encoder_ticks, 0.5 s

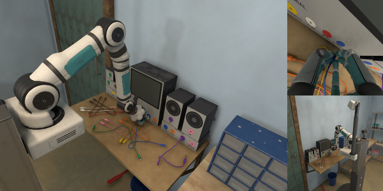R joints 2 56 118 -3 -35 109, 622 -15 58, 65 0 -76, -23 -95 -20, 16, tips 0 -16 147, 15 -5 147, 10 13 147, -8 14 147, -14 -7 146. Torso joints 894. Base. Camera -96 -623 853, 63 55 -55, 69 -72 7
2076,2681,3392,2011,1654,3283,16,0,-16,147,15,-5,147,10,13,147,-8,14,147,-14,-7,146,894,0,0,2048

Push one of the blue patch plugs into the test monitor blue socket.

2072,2693,3360,2014,1673,3283,12,0,-16,146,15,-5,146,9,13,146,-10,-3,140,-7,8,140,894,0,0,2048
